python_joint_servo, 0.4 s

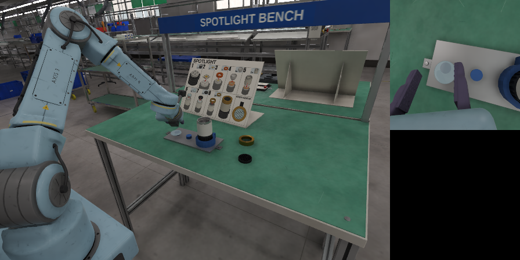R joints -40 45 -48 120 -42 -51 -109, 619 86 79, 66 26 -71, 37 -93 0, 55. Torso joints 521. Base. Camera 1 -463 457, 70 54 -46, 58 -81 -8
arm.servo_j([-0.693, 0.790, -0.830, 2.102, -0.725, -0.897, -1.896])
arm.gripper.move(0.055)
torso.move(0.521)
base.move(0.000, 0.000, 0.000)

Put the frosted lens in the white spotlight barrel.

arm.servo_j([-0.680, 0.835, -0.808, 2.146, -0.499, -1.031, -2.014])
